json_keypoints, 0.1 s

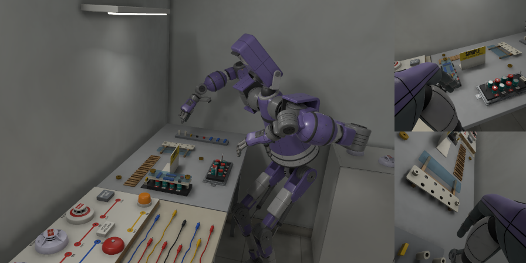R 323 -496 935, 17 -26 -95, 83 56 0, 12, tips 15 28 124, 15 66 125, 6 43 74, -10 41 66. L 361 297 1062, -27 -32 -91, -76 65 0, 96, tips 15 12 123, 21 -106 124, 4 -106 125, -13 -107 122. Base. Camera 1111 1274 1582, -42 -84 -35, -90 43 5
{"right": {"points": [301.9, -464.5, 1049.1, 309.8, -505.1, 935.4, 335.9, -487.5, 935.3], "thumb": [15.2, 28.0, 123.9], "index": [15.4, 65.9, 124.8], "middle": [6.2, 43.1, 73.5], "ring": [-9.8, 40.7, 65.6]}, "left": {"points": [393.2, 336.2, 1171.1, 316.4, 334.7, 1062.2, 405.0, 259.8, 1062.5], "thumb": [15.0, 12.0, 123.1], "index": [21.1, -105.7, 124.2], "middle": [4.0, -106.2, 125.3], "ring": [-12.5, -106.9, 121.5]}, "base": [0.0, 0.0, 0.000]}

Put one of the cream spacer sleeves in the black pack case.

{"right": {"points": [325.1, -501.4, 1048.0, 318.2, -517.9, 928.6, 342.0, -505.4, 928.5], "thumb": [15.2, 33.0, 122.9], "index": [15.4, 60.9, 123.8], "middle": [6.2, 43.1, 72.5], "ring": [-9.8, 40.7, 64.6]}, "left": {"points": [393.4, 336.4, 1171.3, 316.5, 334.9, 1062.4, 405.2, 260.0, 1062.6]}, "base": [0.0, -0.1, 0.000]}
